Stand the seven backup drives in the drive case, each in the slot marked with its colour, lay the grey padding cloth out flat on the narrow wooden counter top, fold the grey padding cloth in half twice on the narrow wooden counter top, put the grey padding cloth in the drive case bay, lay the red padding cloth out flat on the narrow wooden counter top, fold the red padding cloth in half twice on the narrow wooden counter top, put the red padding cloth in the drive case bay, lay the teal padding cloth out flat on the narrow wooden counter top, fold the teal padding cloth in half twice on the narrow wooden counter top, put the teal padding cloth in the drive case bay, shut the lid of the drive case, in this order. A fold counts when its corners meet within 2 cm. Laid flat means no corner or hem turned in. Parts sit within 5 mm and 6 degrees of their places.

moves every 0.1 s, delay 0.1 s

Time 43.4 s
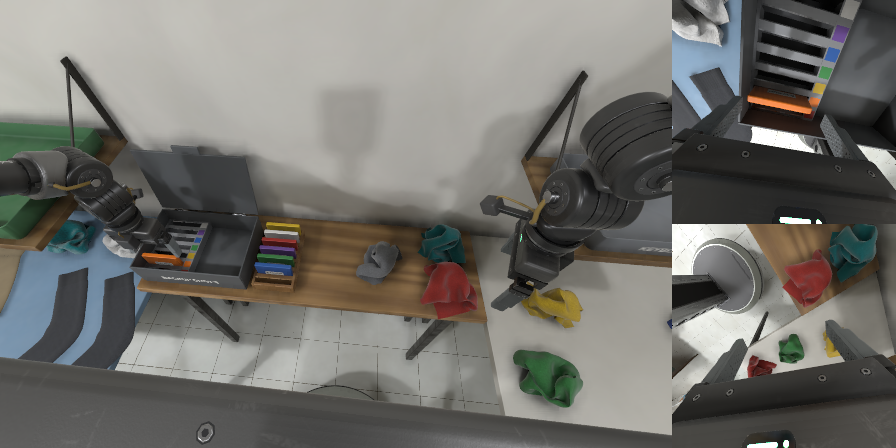C554 R577620308500600500544500590110e622509298 L382668349500600500599500490110e365559305 E506554

L545494496e512497514
L551498495
L554499496
L554500495
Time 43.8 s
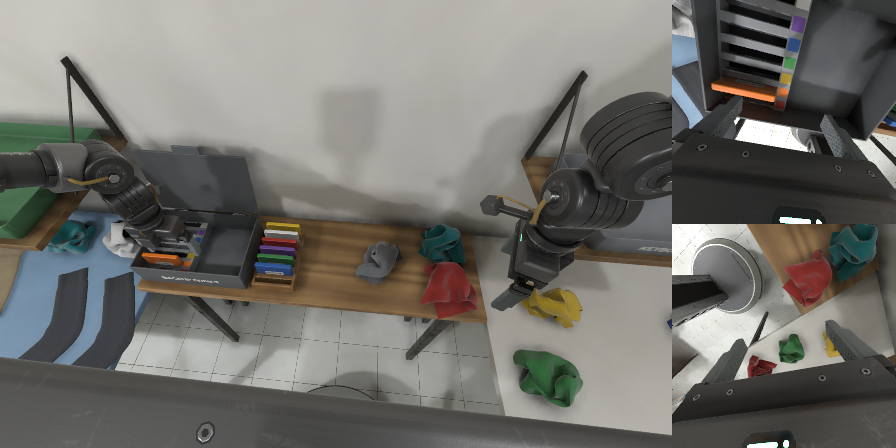C554 R577620308500600500544500590110e622509298 L399665348500600500599500490110e369558310 E506555

L554500494
L555499494e530504524
L554500494e532503524
L555499495e536505524
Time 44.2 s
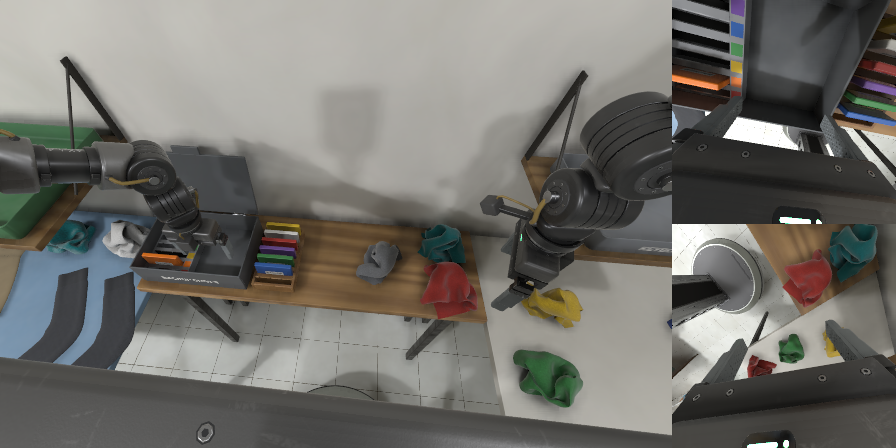C554 R577620308500600500544500590110e622509298 L421665345500600500599500490110e379560318 E506554

L555500495e537507522
L554500495e540507521
L551502495e540506519
L544505495
